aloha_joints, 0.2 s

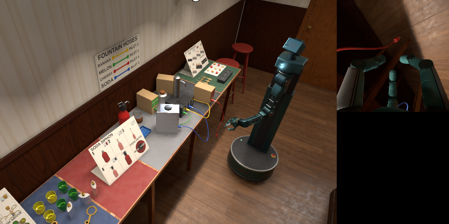R joints 26 -1 87 -62 -95 -51, 296 -289 683, 5 -55 -83, 82 50 -28, 39, tips 0 -28 153, 24 14 152, -24 14 153. Torso joints 612. Base. Camera 2064 229 2286, -63 -44 -64, -60 80 4
[0.452, -0.012, 1.526, -1.086, -1.656, -0.894, 0.26, 0.000, -0.028, 0.153, 0.024, 0.014, 0.152, -0.024, 0.014, 0.153, 0.612, 0.000, 0.000, 0.000]

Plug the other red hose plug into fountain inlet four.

[0.452, -0.014, 1.540, -1.087, -1.662, -0.904, 0.26, 0.000, -0.028, 0.153, 0.024, 0.014, 0.152, -0.024, 0.014, 0.153, 0.588, 0.000, 0.000, 0.000]
